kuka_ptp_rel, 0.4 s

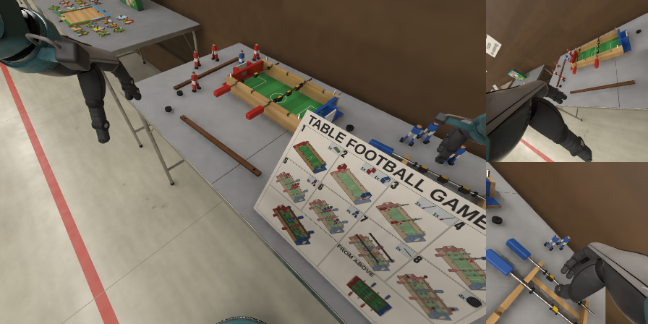R joints 90 66 -93 86 51 -62 72, 580 -487 128, 1 0 -100, 79 -61 0, 24, tips 15 28 125, 21 67 125, 4 66 125. L joints 86 59 -49 131 70 -102 61, 447 243 319, -2 0 -100, -100 0 2, 96, tips 15 12 123, 21 -106 124, 4 -106 125. Torso joints 269. Base. Camera 158 5 558, 63 5 -77, 8 -100 0

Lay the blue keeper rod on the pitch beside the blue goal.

R: PTP_REL {A1 -0.03, A2 -0.04, A3 -0.01, A4 -0.15, A5 0.06, A6 0.09, A7 -0.08}
R: GRIP(24.2)
L: PTP_REL {A1 0.04, A2 -0.13, A3 -0.06, A4 -0.07, A5 -0.05, A6 -0.07, A7 0.02}
SET_base({forward -18.8, left -13.2, turn_left -0.59})
